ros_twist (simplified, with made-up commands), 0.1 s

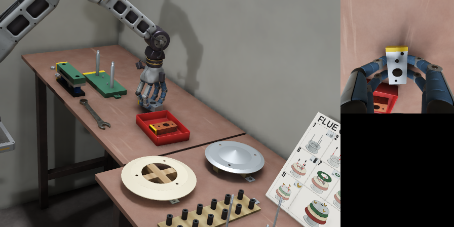R 906 -130 891, 0 0 -100, 97 23 0, 36, tips 18 -26 146, 18 26 146, -18 26 146, -18 -26 146. Camera 25 -1435 1650, 54 71 -45, 83 -55 10

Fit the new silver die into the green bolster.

twist: {linear: {x: -0.024, y: 0.102, z: 0.196}, angular: {x: 0.00, y: 0.00, z: -0.13}}
gripper: {position: 0.021}
thumb: {thumb_x: 0.000, thumb_y: 0.000, thumb_z: 0.000}
index: {index_x: 0.000, index_y: 0.000, index_z: 0.000}
middle: {middle_x: 0.000, middle_y: 0.000, middle_z: 0.000}
ring: {ring_x: 0.000, ring_y: 0.000, ring_z: 0.000}
